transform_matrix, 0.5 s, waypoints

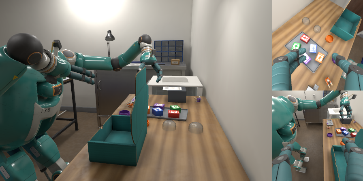R 384 -175 245, -14 88 -46, 99 17 2, 126, tips 0 -75 146, 12 74 147, -12 74 147. L 588 216 180, 26 -53 -81, -82 -56 11, 70, tips 0 48 146, 12 -39 147, -12 -39 147. Base. Camera 772 -741 363, -26 93 -24, 96 26 -2
right matrix: -0.095 0.986 -0.138 0.384 0.449 0.166 0.878 -0.175 0.888 0.022 -0.459 0.245; gripper: 0.126; thumb: 0.000 -0.075 0.146; index: 0.012 0.074 0.147; middle: -0.012 0.074 0.147
left matrix: 0.515 -0.818 0.256 0.588 -0.636 -0.565 -0.526 0.216 0.575 0.108 -0.811 0.180; gripper: 0.070; thumb: 0.000 0.048 0.146; index: 0.012 -0.039 0.147; middle: -0.012 -0.039 0.147
base: 0.000 0.000 0.000

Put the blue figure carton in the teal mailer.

right matrix: -0.095 0.986 -0.138 0.384 0.448 0.166 0.878 -0.175 0.889 0.022 -0.458 0.245
left matrix: 0.498 -0.827 0.260 0.628 -0.730 -0.561 -0.389 0.185 0.468 0.004 -0.884 0.110; gripper: 0.053; thumb: 0.000 0.038 0.146; index: 0.012 -0.035 0.147; middle: -0.012 -0.035 0.147
